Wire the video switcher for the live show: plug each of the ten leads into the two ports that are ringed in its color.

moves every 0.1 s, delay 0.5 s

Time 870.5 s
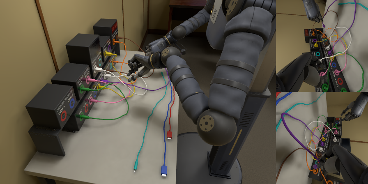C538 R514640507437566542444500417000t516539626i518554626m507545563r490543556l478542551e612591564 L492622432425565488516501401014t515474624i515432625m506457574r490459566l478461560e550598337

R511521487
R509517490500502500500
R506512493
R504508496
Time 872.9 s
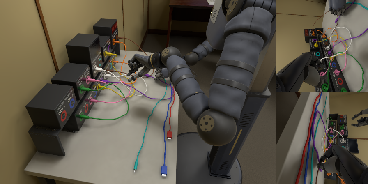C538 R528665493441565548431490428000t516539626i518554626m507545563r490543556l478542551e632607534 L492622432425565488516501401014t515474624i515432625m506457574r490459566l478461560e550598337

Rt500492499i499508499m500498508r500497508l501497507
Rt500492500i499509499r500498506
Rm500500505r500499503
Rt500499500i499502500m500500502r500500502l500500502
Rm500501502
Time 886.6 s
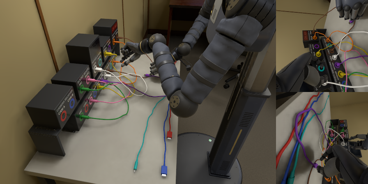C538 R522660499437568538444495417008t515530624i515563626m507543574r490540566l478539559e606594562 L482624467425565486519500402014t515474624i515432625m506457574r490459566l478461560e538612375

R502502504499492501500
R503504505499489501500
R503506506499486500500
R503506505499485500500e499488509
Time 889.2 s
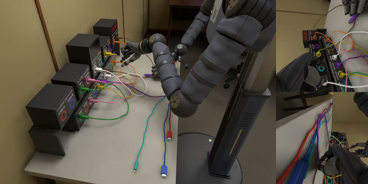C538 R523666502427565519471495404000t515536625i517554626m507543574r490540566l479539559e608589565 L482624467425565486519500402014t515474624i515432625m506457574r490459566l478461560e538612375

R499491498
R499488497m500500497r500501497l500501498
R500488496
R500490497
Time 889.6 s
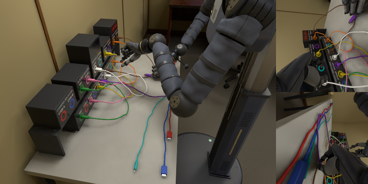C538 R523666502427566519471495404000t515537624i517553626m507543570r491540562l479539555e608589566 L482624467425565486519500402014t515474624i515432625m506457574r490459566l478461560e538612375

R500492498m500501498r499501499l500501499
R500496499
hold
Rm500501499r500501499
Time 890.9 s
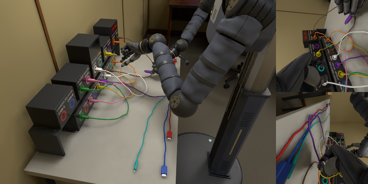C538 R522658500427565519471495404000t515537624i517553626m507545563r490542556l478541551e605585569 L482624467425565486519500402014t515474624i515432625m506457574r490459566l478461560e538612375

R481472509499498500500
R478473509499497501500
R477474510500496501500
R475476510500496501500
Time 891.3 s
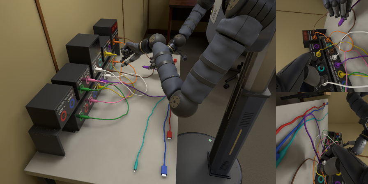C538 R518651503426565517473495404000t515537624i517553626m507545563r490542556l478541551e603581572 L482624467425565486519500402014t515474624i515432625m506457574r490459566l478461560e538612375

R473478510500497500500
R471481510500497500500
R470484510499497501500
R468489509499497501500
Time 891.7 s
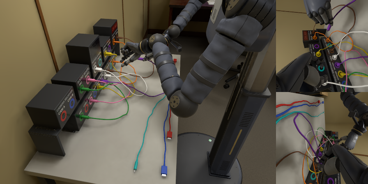C538 R509639506425564514476494403000t515537624i517553626m507545563r490542556l478541551e597572576 L482624467425565486519500402014t515474624i515432625m506457574r490459566l478461560e538612375

R466493508
R466497507
R468500506
R473500505
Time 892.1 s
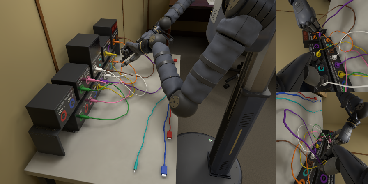C538 R498630510424564510481494402000t515537624i517553626m507545563r490542556l478541551e590564579 L482624467425565486519500402014t515474624i515432625m506457574r490459566l478461560e538612375

R479500504
R487500503500499500500
R492500501
hold
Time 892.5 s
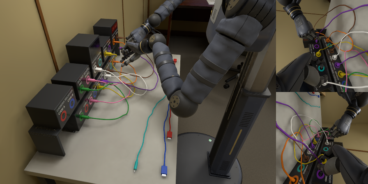C538 R483628514423564508483493402000t515537624i517553626m507545563r490542556l478541551e579560578 L482624467425565486519500402014t515474624i515432625m506457574r490459566l478461560e538612375

R499500500
hold
hold
R500500500
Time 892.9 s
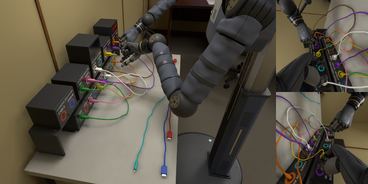C538 R475628516423564508484493402000t515537624i517553626m507545563r490542556l478541551e571558576 L482624467426565486519500402014t515474624i515432625m506457574r490459566l478461560e538612375

R499501500500500498500
R497501500500500497500
R496501501500500497500
R496502501500500497500
R496501501
R497500501500500499500
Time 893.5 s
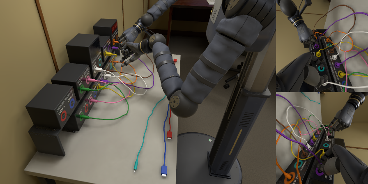C538 R474628516423564507484493402000t515537624i517553626m507545563r490542556l478541551e570558576 L482624467425565486519500402014t515474624i515432625m506457574r490459566l478461560e538612375

R498500500
R498500500
R498500500
R497499500
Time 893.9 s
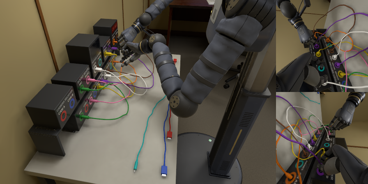C538 R473629516426567507484493402000t515537624i517553626m507545563r490542556l478541551e567555575 L482624467426565486519500402014t515474624i515432625m506457574r490459566l478461560e538612375

hold
R498500501
R497500502501500500500
R497500501501499500500
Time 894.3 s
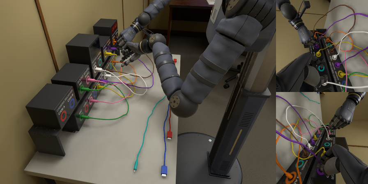C538 R472629516427568507484493402000t515537624i517553626m507545563r490542556l478541551e565554574 L482624467425565486519500402014t515474624i515432625m506457574r490459566l478461560e538612375

hold
R497500501
hold
hold
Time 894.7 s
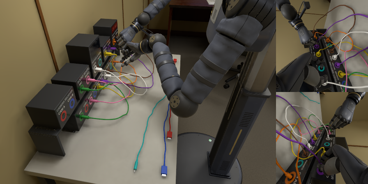C538 R471629516427568507484493402000t515537624i517553626m507545563r490542556l478541551e565554574 L482624467425565486519500402014t515474624i515432625m506457574r490459566l478461560e538612375

R496500502
R495500502
hold
R494499501
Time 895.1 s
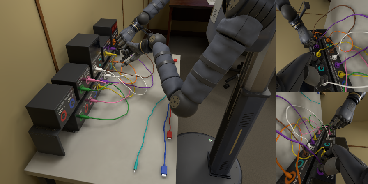C538 R471629516427568507485494401000t515537624i517553626m507545563r490542556l478541551e564553574 L482624467425565486519500402014t515474624i515432625m506457574r490459566l478461560e538612375

R494500502
R494500503
hold
R494499501
hold
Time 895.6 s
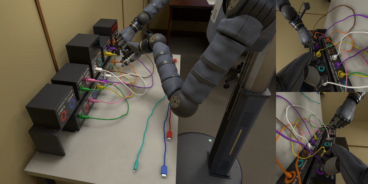C538 R471629517427568507485494401000t516537624i517553626m507545563r490542556l478541551e564553574 L482624467425565486519500402014t515474624i515432625m506457574r490459566l478461560e538612375

R494500502
hold
hold
hold
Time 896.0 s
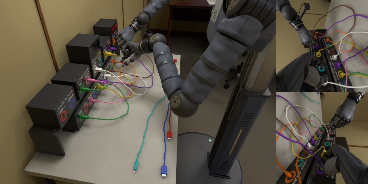C538 R471629517427568507485494401000t516537624i517553626m507545563r490542556l478541551e563553574 L482624467425565486519500402014t515474624i515432625m506457574r490459566l478461560e538612375

R493499502t500513496i502486495r500501499
R491499503t500514496i502485495
R490499502
R489499502
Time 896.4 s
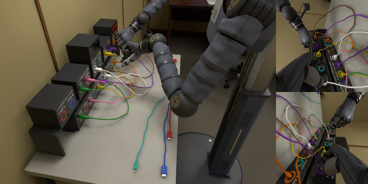C538 R471629517427568507485494401000t516537624i517553626m507545563r490542556l478541551e563553574 L482624467425565486519500402014t515474624i515432625m506457574r490459566l478461560e538612375

R488499504501500501500t499515495i503485494
R490500505
hold
R491501503
R491501503
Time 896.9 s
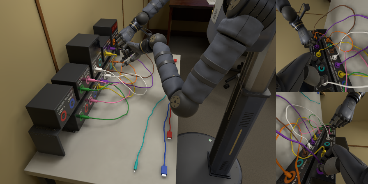C538 R470628517427568507485494401000t517536625i516552626m507545563r490543556l478541551e563553573 L482624467425565486519500402014t515474624i515432625m506457574r490459566l478461560e538612375

R491501504
hold
hold
R495500502t497512496i500485494m500499501r500500501 L501500495500498500500t501498500i501502500
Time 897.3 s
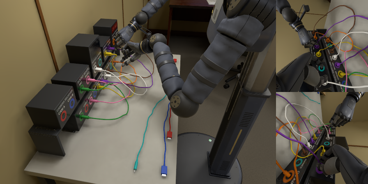C538 R469628517427568506486494401000t519537625i519553626m507545563r490543556l478541551e562552573 L483624466425565486519501402014t515474624i515432625m506457574r490459566l478461560e538612375

R499500500500500500500t497504498i499494497m500499505r500499504l500499501 L504500489501496501500t501493499i501507499m500500498r500500499l501499499e506502492
R499500500t496495499i498506499m500499506r500498508l501498506 L507499479500492501500t500498500i500502500m500499500r500501500l501500500
R499499500t496492500i498511499m500499508r500499506l501498507 L510499468500489501500t501493498i501507498m500500499r500500499l501500499
R501498500t497492500i498512499m499499507 L513499459500486501500t500499500i500501500m500500501r500500501l500500501
R503498499t497493501i498508500r500500502l500500503 L514499453499484502500t500494499i500506499m500500499r500500499l500500499
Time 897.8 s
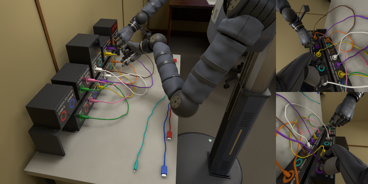C538 R469628517427568507486494401000t519537625i519553626m507545563r490543556l478541551e562552573 L483624466425565485520501402014t515474624i515432625m506457574r490459566l478461560e538612375

R507498498500501500500t499497500i499502500m500500502r500500502 L513500451499484502500t500489497i501510497m500500497r500500497l500500497
R510498498500502500500t499500500 L511503451499485501500t499504501i499496501m500500501r500500501l501500500
R514497497500504500500t500501500r500499501 L508506453499484502500l500500502e521496475
R518495496500505500500r500499501 L507509454499482502500r500500502l500500502
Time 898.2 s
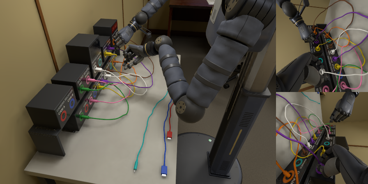C538 R469628517427568506486494401006t516532624i517561625m507543571r490541563l479539557e562552573 L486623455427564476532502405005t516468623i516439624m506456573r490460565l479461559e543613370

R523495495500506500500 L505511453499482502500
R526494494500507500500 L504512452499483502500
R528494494500508500500 L503513451499484502500
R528493494500509500500 L503513451500484502500e516488477
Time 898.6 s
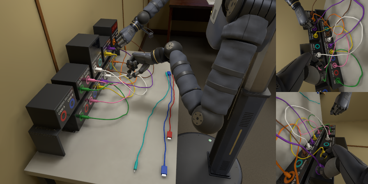C538 R472627516427568508484494402012t514528624i516565625m506543574r490541565l479539559e564552574 L491624434433562460553502415001t515465623i516441624m506457573r490460565l479461558e554614359

R529494494500509500500 L503514451500483502500e514488478
R529496495500509500500 L503514451499483502500
R528499496500510500500 L502514453499483502500
R527500497501511501500 L502514455499483502500
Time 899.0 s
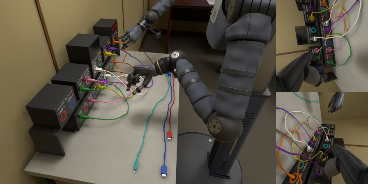C538 R482625514428568515474494404011t515528624i516565625m506543574r490540566l479539559e573554577 L494629413444560443572503431009t515471624i515436625m506456574r490460566l478461560e563611350

R525501498502510501500e508505500 L502517458499484501500
R523502498502510500500e503505499 L502520460500486501500
R521504499502510500500 L502525460500490501500
R521505499502510500500 L503529460499493501500
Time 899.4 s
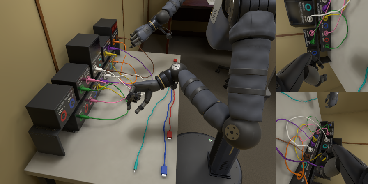C538 R495622512431568525461494408011t515528624i516565625m506543574r490540566l479539559e582557579 L496634391457558431587506451010t515471624i515436625m506456574r490460566l478461560e570606340

R520504500502510500500 L503529465499494501500e505490490
R519505501502510500500 L502526472500495501500
R516505501503509500500 L501519482500496500500
R514505500502508500500 L501512490500497500500
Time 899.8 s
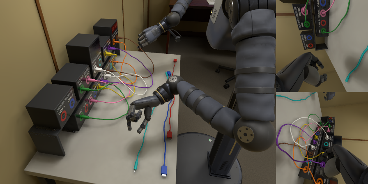C538 R506623512436567537447496415011t515528624i516565625m506543574r490540566l479539559e586560579 L497642372472558423596507471010t515471624i515436625m506456574r490460566l478461560e575603335

R511504501501506500500 L501506496
R509503501501504500500
R506502500501503500500 L500500500
R503501500501502500500
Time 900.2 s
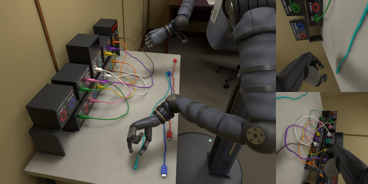C538 R515625512442566548435498424011t515528624i516565625m506543574r490540566l479539559e587564578 L498654358478557421597509479010t515471624i515436625m506456574r490460566l478461560e578599331

R501501500
hold
hold
hold
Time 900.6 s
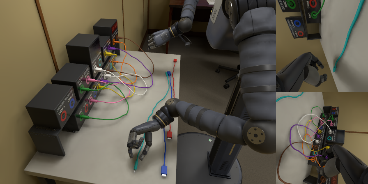C538 R519626513445565553430499429011t515528624i516565625m506543574r490540566l479539559e587568577 L498656356480557420598509481010t515471624i515436625m506456574r490460566l478461560e578599331

hold
Re510507499
Re519513497
Re521515496
Re520514495
Re519514494
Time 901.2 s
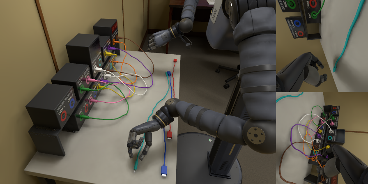C538 R520627513446564555428500430011t515528624i516565625m506543574r490540566l479539559e586569576 L498656356480557420598509481010t515471624i515436625m506456574r490460566l478461560e578599331

Re519514493
Re520514492
Re521515491
Re522516489
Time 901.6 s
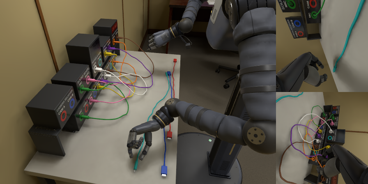C538 R520627513447564555428500430011t515528624i516565625m506543574r490540566l479539559e592573575 L498656356480557420598509481010t515471624i515436625m506456574r490460566l478461560e578599331

Re522517487
Re523517485
Re524518482
Re525519479
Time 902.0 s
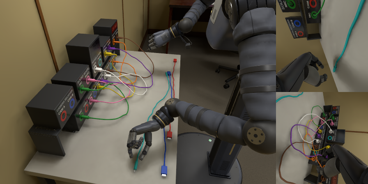C538 R520627513446564555428500430011t515528624i516565625m506543574r490540566l479539559e601579573 L498656356480557420598508481010t515471624i515436625m506456574r490460566l478461560e578599331

Re525520477
Re525520474
Re524520470
Re524520467
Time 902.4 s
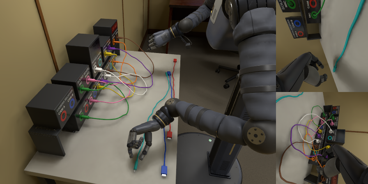C538 R520627513446564555428500430011t515528624i516565625m506543574r490540566l479539559e610586567 L498656356480557420598509481010t515471624i515436625m506456574r490460566l478461560e578599331

Re522519464
Re519517464
hold
hold
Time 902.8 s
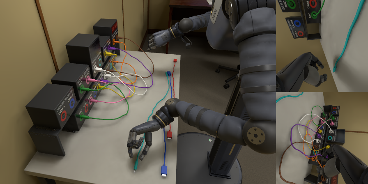C538 R520627513446564555428500430011t515528624i516565625m506543574r490540566l479539559e621595557 L498656356480557420598509481010t515471624i515436625m506456574r490460566l478461560e578599331

hold
R502501499500502500500t500502500e505505489
R505503498500505500500t501504500i500497500e509508480
R509506495501509501500e513511468
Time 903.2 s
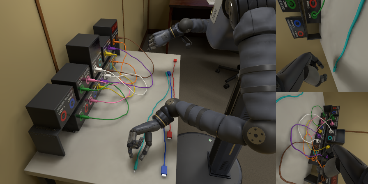C538 R520627513446564555428500430011t515528624i516565625m506543574r490540566l479539559e630603543 L498656356480557420598509481010t515471624i515436625m506456574r490460566l478461560e578599331

R513509492502513501500t500501500i499499500e518512455
R516512490502516501500t500505499i500497499
R518514490502518501500t500501500i500499500
R518515490503519500500t500503499i500498499e518501439
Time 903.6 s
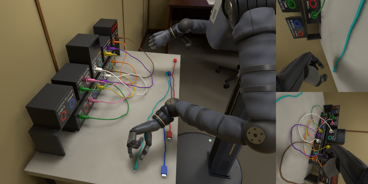C538 R520627513448564556427500432010t515529624i516565625m506543574r490540566l479539559e632604540 L498656356480557420598508481010t515471624i515436625m506456574r490460566l478461560e578599331

R517515490503519500500t501507498i501494498m500500498r500500498l500500498e509500455
R516515491503519501500t500498501i500500501m500500501r499500500l500500501e501502473
R515517492503519501500t500501500i500501501m500500501l500500501e495504486
R516524491502516501500t500504499i500496499m500500498r500501499l500500499e492505500
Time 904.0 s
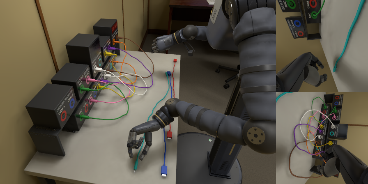C538 R526631510459562567415500448004t515534624i515562625m507543574r490540566l479539559e639609521 L498656356480557420598509481010t515471624i515436625m506456574r490460566l478461560e578599331

R519532490502513501500t500497500i500501500m500501500r500500501l501500500e490506513
R518536492501510501500e487507518
R515535494501508500500l500500501e486507515
R510527496500505500500e490505507
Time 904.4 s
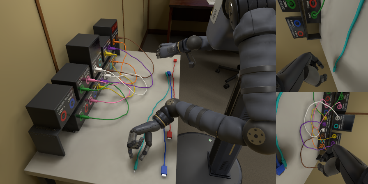C538 R535638506479559578403501474001t516536624i516560625m507543574r490540565l479539559e643609502 L498656356480557420598509481010t515471624i515436625m506456574r490460566l478461560e578599331

R505517497500503500500e496502500
R502508498
hold
hold
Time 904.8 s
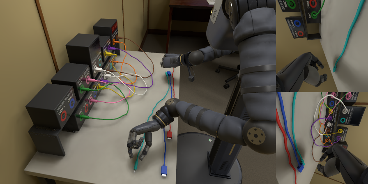C538 R543651502493557582400500492004t515534624i516560625m507544574r490540566l479539559e639611505 L498656356480557420598509481010t515471624i515436625m506456574r490460566l478461560e578599331

hold
R498504501
R496509501
R494513500e489505506
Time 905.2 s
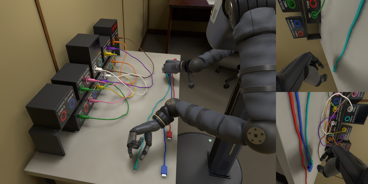C538 R545658501496557582400500496005t515533624i516561625m507544574r490540566l478539560e637613506 L498656356480557420598509481010t515471624i515436625m506456574r490460566l478461560e578599331

R495515500e485506511
R497514501e488505508
R499512500
R500508500
R500505499
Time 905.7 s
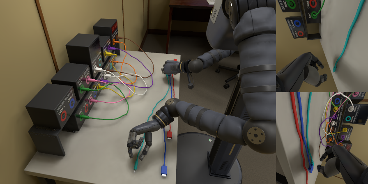C538 R544659502496557582400500496005t515533624i516561625m507544574r490540566l478539560e636613506 L498656356480557420598509481010t515471624i515436625m506456574r490460566l478461560e578599331

R497503500
R495502501t501500501
R492501501t502500501
R490501501t503501501
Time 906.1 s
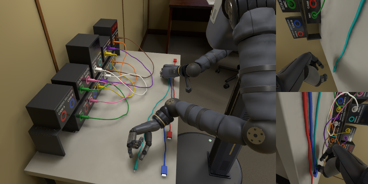C538 R543666502496557582400500496005t515533624i516561625m507544574r490540566l478539560e631615509 L498656356480557420598509481010t515471624i515436625m506456574r490460566l478461560e578599331

R489501501t504502500
R490501500
R493501500t505504499e492502503
R496499501t506504499e493502507
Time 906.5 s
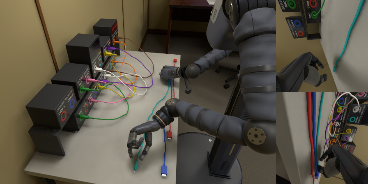C538 R542667501496557582400500496007t513531624i516561625m507544574r490540566l478539560e630616509 L498656356480557420598509481010t515471624i515436625m506456574r490460566l478461560e578599331

R500495503t506505499e499500507
R503490504t506505499e504498506
R505486506t505504499
R505485508t499500500
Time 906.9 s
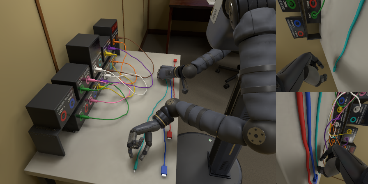C538 R538667502497557582400500496008t512530625i516561625m507544574r490540566l478539560e627617508 L498656356480557420598509481010t515471624i515436625m506456574r490460566l478461560e578599331

R503491506t497498501
hold
Rt498498500
hold
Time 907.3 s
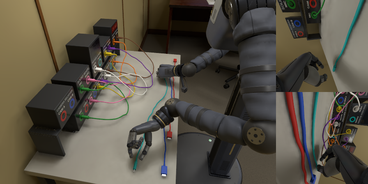C538 R537665502496557582400500496004t517534624i516561625m507544574r490540566l478539560e626617510 L498656356480557420598509481010t515471624i515436625m506456574r490460566l478461560e578599331

Rt499497500i499503501
R500501501t500498500 L500502500500501500500
R501503502500500501500 L500506500
R502508504500500502500 L500512499500502500500
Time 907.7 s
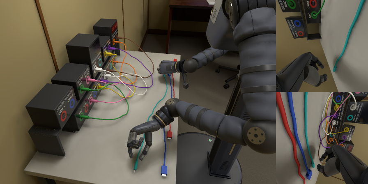C538 R539661505496557582400500496005t516533625i516561625m507544574r490540566l478539560e628616512 L498656356480557420598509481010t515471624i515436625m506456574r490460566l478461560e578599331

R503511505500499503500 L500517498500503499500
R503512506500499504500 L500520499
R503512506500500504500 L500519500
R502509505 L500515500
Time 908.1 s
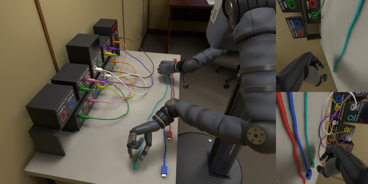C538 R539661505496557582400500496009t515531624i515563626m507544574r490540566l478539560e628616512 L498657356479557420598509480010t515471624i515436625m506456574r490460566l478461560e578599331

R501506503500500501500 L499509500
R501503501 L499504500
Rt502499500 Lt503500500
hold
